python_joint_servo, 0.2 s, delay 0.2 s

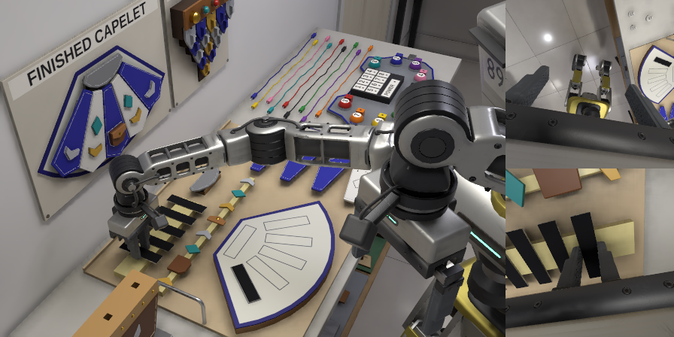R joints 74 52 -71 47 -102 88 -130, 525 -500 865, 0 0 -100, 83 55 0, 23. L joints 157 10 -129 63 -25 108 -141, 393 95 1299, 0 0 -100, 0 -100 0, 110. Torso joints 383. Base. Camera 729 392 1800, -37 -68 -63, -88 48 0
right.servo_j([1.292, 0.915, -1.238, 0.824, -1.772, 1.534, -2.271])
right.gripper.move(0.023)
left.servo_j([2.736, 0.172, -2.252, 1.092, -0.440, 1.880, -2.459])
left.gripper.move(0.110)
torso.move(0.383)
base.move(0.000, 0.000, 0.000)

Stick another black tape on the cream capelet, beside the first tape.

right.servo_j([1.208, 1.158, -1.214, 1.381, -1.719, 1.571, -1.862])
right.gripper.move(0.010)
